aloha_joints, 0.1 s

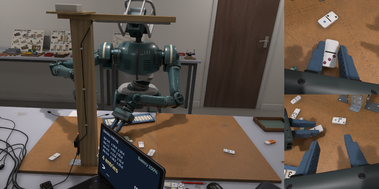R joints 58 66 -59 115 -108 46 9, 525 -209 153, 60 48 -64, 63 -78 0, 44. L joints 46 7 -57 86 -157 59 24, 570 -92 49, 60 -46 -65, -60 -80 0, 24. Torso joints 305. Base. Camera 1583 71 646, -93 -2 -36, -3 100 3
[0.804, 0.116, -1.001, 1.493, -2.732, 1.036, 0.427, 0.22, 1.011, 1.156, -1.038, 2.009, -1.881, 0.803, 0.150, 0.40, 0.305, 0.000, 0.000, 0.000]

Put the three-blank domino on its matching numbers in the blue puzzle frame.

[0.810, 0.176, -1.008, 1.637, -2.627, 1.090, 0.359, 0.19, 1.011, 1.155, -1.038, 2.010, -1.882, 0.803, 0.150, 0.40, 0.305, 0.000, 0.000, 0.000]
